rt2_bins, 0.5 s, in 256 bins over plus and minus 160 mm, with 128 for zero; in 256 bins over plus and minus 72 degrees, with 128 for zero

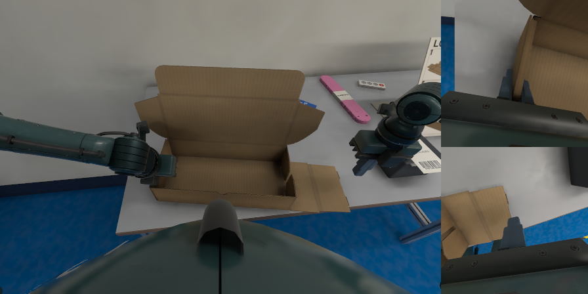R 387 -354 74, 0 2 -100, -7 -100 -2, 0. L 420 158 25, 44 -3 -90, -7 -100 1, 9. Base. Head 0 50. Camera 104 -1 503, 65 0 -76, 0 -100 0

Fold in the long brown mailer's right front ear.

0 128 124 116 128 128 128 255 128 128 128 128 128 128 255 128 128 128 128 128
